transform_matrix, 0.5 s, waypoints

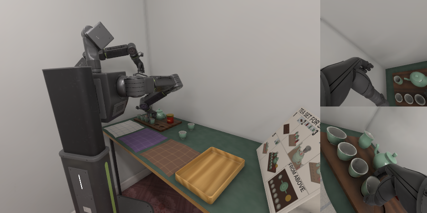R 499 -106 43, 1 0 -100, 97 -23 1, 41, tips 12 12 105, 20 65 106, 5 65 105, -8 35 48, -18 35 43. L 568 -17 439, 0 0 -100, -100 0 0, 81, tips 13 10 103, 18 -89 104, 3 -90 105, -11 -90 102, -24 -88 86. Base. Camera -581 -550 483, 91 31 -27, 30 -95 -6
right matrix: 0.229 0.973 0.005 0.499 0.973 -0.229 -0.002 -0.106 -0.001 0.006 -1.000 0.043; gripper: 0.041; thumb: 0.012 0.012 0.105; index: 0.020 0.065 0.106; middle: 0.005 0.065 0.105; ring: -0.008 0.035 0.048; little: -0.018 0.035 0.043
left matrix: 0.000 -1.000 -0.002 0.568 -1.000 0.000 0.002 -0.017 -0.002 0.002 -1.000 0.439; gripper: 0.081; thumb: 0.013 0.010 0.103; index: 0.018 -0.089 0.104; middle: 0.003 -0.090 0.105; ring: -0.011 -0.090 0.102; little: -0.024 -0.088 0.086
base: 0.000 0.000 0.000

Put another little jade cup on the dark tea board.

right matrix: 0.238 0.971 -0.001 0.499 0.971 -0.238 0.001 -0.106 0.001 -0.001 -1.000 0.042; gripper: 0.026; thumb: 0.013 0.022 0.103; index: 0.019 0.060 0.105; middle: 0.005 0.059 0.104; ring: -0.008 0.036 0.048; little: -0.018 0.035 0.044
left matrix: 0.000 -1.000 -0.002 0.568 -1.000 0.000 0.001 -0.017 -0.001 0.002 -1.000 0.439
base: 0.001 0.000 0.000
